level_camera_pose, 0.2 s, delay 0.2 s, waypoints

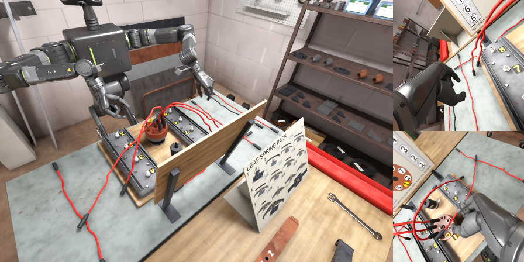R -293 521 665, 78 60 17, -22 53 -82, 19, tips 15 23 124, 15 71 126, 6 44 75, -10 40 66, -22 40 59. L 69 553 858, 10 98 14, -78 0 62, 17, tips 16 -25 124, 15 -69 125, 6 -44 74, -10 -41 65, -21 -40 59. Base. Camera 764, 3 68 73, 100 -5 0
R427630416578560517478553418019t500500500i500500500m500500500r500500500l500500500 L517638465510598514422500562017t500500500i500500500m500500500r500500500l500500500 B500500500

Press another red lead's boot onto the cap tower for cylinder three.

R422631414579556525467573440019t500501500 L517638465510599513422500562016t501500500i500502500m500500499l499500500
